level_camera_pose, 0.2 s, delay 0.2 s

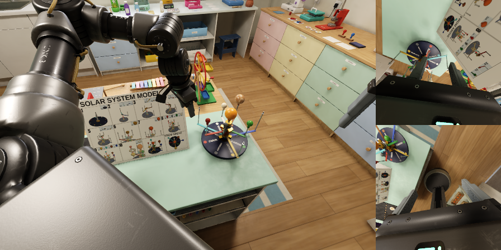R 327 211 167, 0 100 0, 81 0 -59, 110. L -1 438 476, 18 98 12, -53 -1 85, 54. Base. Head 36 48. Camera 683, 0 74 67, 100 0 0
R582553292500600500581500441110 L500609369518598512447499585054 B500500500 E500500

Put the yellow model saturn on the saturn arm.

L473623358517598508457500590054
